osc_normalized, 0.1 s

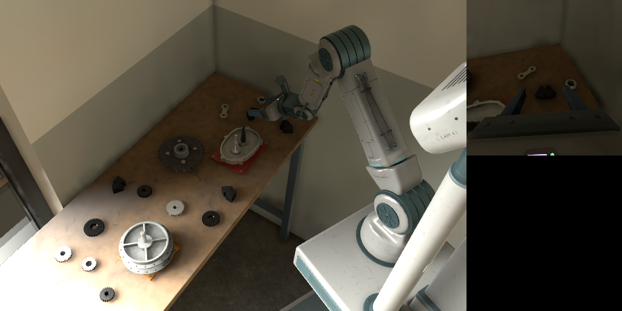R 670 -8 68, 80 21 -56, 26 -97 1, 76. Camera -252 662 1150, 55 -34 -76, -52 -85 0

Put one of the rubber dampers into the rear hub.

[0.030, 0.012, -0.013, 0.000, 0.000, 0.000, -0.27]
